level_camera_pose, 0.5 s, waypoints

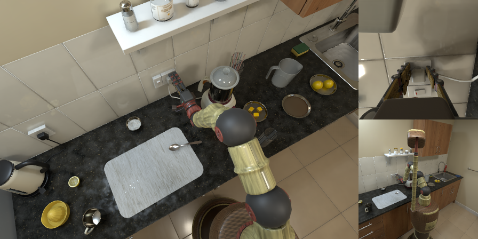R -74 872 651, -45 0 89, -2 100 -1, 46. Base. Camera 1062, -5 90 42, 100 5 0
R481718413455500589498600499046 B500500500

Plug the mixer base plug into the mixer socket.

R482718410455500589499600500046
